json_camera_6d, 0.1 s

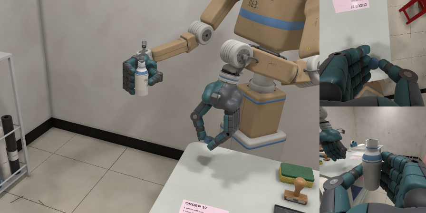R -72 -99 1253, -1 45 -89, -100 -5 -1, 42, tips 0 -38 180, 43 30 183, 14 30 183, -14 30 183, -43 30 183. L 161 94 1017, -22 93 30, -88 -33 36, 20, tips 0 28 180, 43 -17 184, 14 -17 184, -14 -17 184, -43 -17 184. Camera 638, 5 -89 -45
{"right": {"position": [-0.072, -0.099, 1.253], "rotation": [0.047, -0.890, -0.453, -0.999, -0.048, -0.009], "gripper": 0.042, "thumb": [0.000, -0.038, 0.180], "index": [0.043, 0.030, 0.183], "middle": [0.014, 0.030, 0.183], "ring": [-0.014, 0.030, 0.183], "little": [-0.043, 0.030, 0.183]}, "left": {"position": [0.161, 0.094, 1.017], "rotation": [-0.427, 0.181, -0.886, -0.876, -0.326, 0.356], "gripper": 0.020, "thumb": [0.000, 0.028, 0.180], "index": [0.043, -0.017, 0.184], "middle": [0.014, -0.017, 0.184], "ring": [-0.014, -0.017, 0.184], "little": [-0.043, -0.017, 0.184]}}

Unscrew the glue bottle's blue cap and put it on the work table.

{"right": {"position": [-0.073, -0.099, 1.253], "rotation": [0.046, -0.892, -0.450, -0.999, -0.047, -0.009], "gripper": 0.027, "thumb": [0.000, -0.014, 0.173], "index": [0.043, 0.018, 0.180], "middle": [0.014, 0.019, 0.180], "ring": [-0.014, 0.019, 0.180], "little": [-0.043, 0.019, 0.180]}, "left": {"position": [0.175, 0.131, 1.011], "rotation": [-0.395, 0.351, -0.849, -0.914, -0.237, 0.328], "gripper": 0.004, "thumb": [0.000, 0.004, 0.171], "index": [0.043, -0.005, 0.180], "middle": [0.014, -0.004, 0.179], "ring": [-0.014, -0.004, 0.179], "little": [-0.043, -0.005, 0.180]}}
